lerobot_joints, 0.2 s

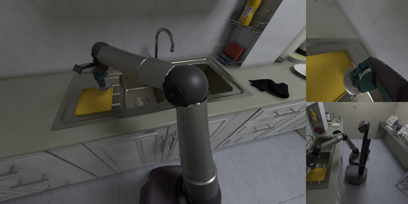R joints -30 32 24 65 -16 49 6, 509 457 928, 0 0 -100, 69 72 0, 8, tips 15 34 124, 24 53 125, 6 61 126, -10 42 56, -22 42 51. Torso joints 451. Base. Head 2 48. Camera 21 159 1334, 67 2 -74, 4 -100 0
{"j1.pos": -29.7, "j2.pos": 31.8, "j3.pos": 23.5, "j4.pos": 64.9, "j5.pos": -15.8, "j6.pos": 48.7, "j7.pos": 6.3, "grip.pos": 8, "thumb_x.pos": 15.1, "thumb_y.pos": 34.2, "thumb_z.pos": 124.2, "index_x.pos": 23.5, "index_y.pos": 53.3, "index_z.pos": 124.8, "middle_x.pos": 5.6, "middle_y.pos": 61.2, "middle_z.pos": 125.7, "ring_x.pos": -9.8, "ring_y.pos": 42.0, "ring_z.pos": 56.4, "little_x.pos": -21.7, "little_y.pos": 41.5, "little_z.pos": 51.5, "t1.pos": 450.6, "forward.pos": 0.0, "left.pos": 0.0, "turn_left.pos": 0.0, "pan.pos": 2.0, "tilt.pos": 48.1}

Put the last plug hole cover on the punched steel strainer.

{"j1.pos": -22.6, "j2.pos": 26.2, "j3.pos": 22.8, "j4.pos": 73.2, "j5.pos": -12.9, "j6.pos": 45.6, "j7.pos": 5.2, "grip.pos": 0, "thumb_x.pos": 14.7, "thumb_y.pos": 42.0, "thumb_z.pos": 122.0, "index_x.pos": 23.1, "index_y.pos": 51.8, "index_z.pos": 124.2, "middle_x.pos": 6.3, "middle_y.pos": 55.3, "middle_z.pos": 122.7, "ring_x.pos": -9.9, "ring_y.pos": 42.2, "ring_z.pos": 56.1, "little_x.pos": -21.3, "little_y.pos": 41.5, "little_z.pos": 51.4, "t1.pos": 450.6, "forward.pos": 0.0, "left.pos": 0.0, "turn_left.pos": 0.0, "pan.pos": 2.0, "tilt.pos": 48.1}
